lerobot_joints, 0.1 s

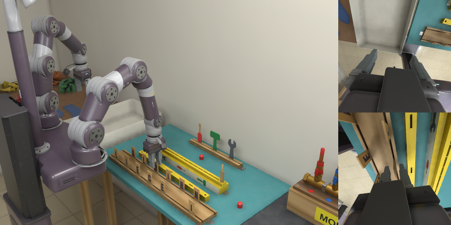R joints -10 36 29 102 -1 14 -79, 408 -131 914, 0 0 -100, 100 0 0, 28. L joints 30 9 3 120 0 48 -30, 333 348 1150, 0 0 -100, 0 -100 0, 94. Torso joints 803. Base. Camera -475 -1314 1860, 58 70 -42, 77 -64 -2
{"right_j1.pos": -9.6, "right_j2.pos": 35.7, "right_j3.pos": 28.7, "right_j4.pos": 101.5, "right_j5.pos": -0.8, "right_j6.pos": 13.8, "right_j7.pos": -79.3, "right_grip.pos": 29, "left_j1.pos": 30.3, "left_j2.pos": 9.0, "left_j3.pos": 2.9, "left_j4.pos": 120.5, "left_j5.pos": 0.1, "left_j6.pos": 47.6, "left_j7.pos": -30.4, "left_grip.pos": 100, "t1.pos": 802.9, "forward.pos": 0.0, "left.pos": 0.0, "turn_left.pos": 0.0}

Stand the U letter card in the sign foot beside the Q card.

{"right_j1.pos": -9.5, "right_j2.pos": 35.7, "right_j3.pos": 28.7, "right_j4.pos": 101.5, "right_j5.pos": -0.9, "right_j6.pos": 14.0, "right_j7.pos": -79.4, "right_grip.pos": 0, "left_j1.pos": 30.3, "left_j2.pos": 9.1, "left_j3.pos": 2.9, "left_j4.pos": 120.4, "left_j5.pos": 0.1, "left_j6.pos": 47.6, "left_j7.pos": -30.4, "left_grip.pos": 100, "t1.pos": 802.9, "forward.pos": -0.2, "left.pos": 0.2, "turn_left.pos": 0.0}
